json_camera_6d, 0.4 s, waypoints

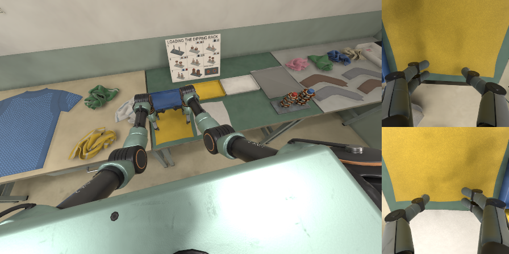R -31 -64 862, -5 49 87, -23 -85 47, 61, tips 0 -40 145, 12 39 147, -12 39 147. L -222 -21 839, 5 47 88, 24 85 -47, 62, tips 0 40 145, 12 -39 147, -12 -39 147. Base. Camera 769, 0 -48 -88
{"right": {"position": [-0.031, -0.064, 0.862], "rotation": [-0.971, 0.177, -0.160, -0.233, -0.853, 0.466], "gripper": 0.061, "thumb": [0.000, -0.040, 0.145], "index": [0.012, 0.039, 0.147], "middle": [-0.012, 0.039, 0.147]}, "left": {"position": [-0.222, -0.021, 0.839], "rotation": [0.970, -0.235, 0.069, 0.239, 0.851, -0.468], "gripper": 0.062, "thumb": [0.000, 0.040, 0.145], "index": [0.012, -0.039, 0.147], "middle": [-0.012, -0.039, 0.147]}, "base": [0.000, 0.000, 0.000]}

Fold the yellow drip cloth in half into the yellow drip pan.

{"right": {"position": [-0.031, -0.049, 0.879], "rotation": [-0.969, 0.185, -0.164, -0.241, -0.851, 0.467], "gripper": 0.061, "thumb": [0.000, -0.040, 0.145], "index": [0.012, 0.039, 0.147], "middle": [-0.012, 0.039, 0.147]}, "left": {"position": [-0.221, -0.007, 0.856], "rotation": [0.970, -0.235, 0.070, 0.240, 0.851, -0.468], "gripper": 0.062, "thumb": [0.000, 0.041, 0.145], "index": [0.012, -0.039, 0.147], "middle": [-0.012, -0.039, 0.147]}, "base": [0.000, 0.000, 0.000]}
